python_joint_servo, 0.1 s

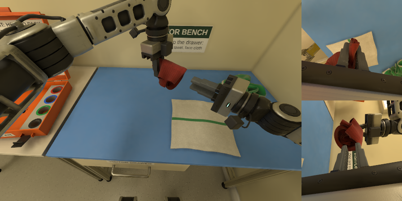R joints 4 73 -25 135 153 0 172, 409 -139 1050, 65 76 -4, -8 13 99, 18. L joints 91 2 -78 60 90 -99 108, 504 -30 1027, -6 -8 -99, 76 -65 0, 13. Torso joints 422. Base. Head 0 48. Camera 119 0 1294, 67 0 -74, 0 -100 0
right.servo_j([0.064, 1.272, -0.443, 2.348, 2.662, 0.000, 3.006])
right.gripper.move(0.018)
left.servo_j([1.581, 0.039, -1.363, 1.050, 1.573, -1.724, 1.887])
left.gripper.move(0.013)
torso.move(0.422)
base.move(0.000, 0.000, 0.000)
head.move(0.000, 0.837)

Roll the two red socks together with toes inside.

right.servo_j([0.068, 1.273, -0.448, 2.349, 2.662, 0.002, 3.006])
left.servo_j([1.562, 0.088, -1.355, 1.123, 1.571, -1.706, 1.881])
left.gripper.move(0.008)
